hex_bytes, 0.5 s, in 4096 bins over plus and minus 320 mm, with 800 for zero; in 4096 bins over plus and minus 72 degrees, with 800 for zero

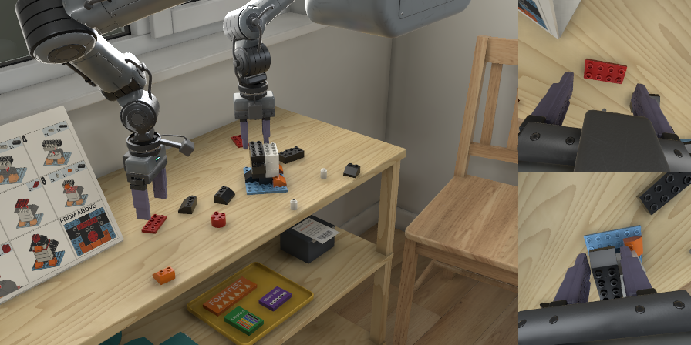R -27 637 1367, 1 100 0, 100 -1 9, 40. L -246 663 1130, 0 100 0, 26 0 97, 78. Base. Camera 719, -1 47 88, 100 3 0

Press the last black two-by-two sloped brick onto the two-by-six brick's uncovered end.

7B696D7398047FF90C8188008008008008008002A7800800800
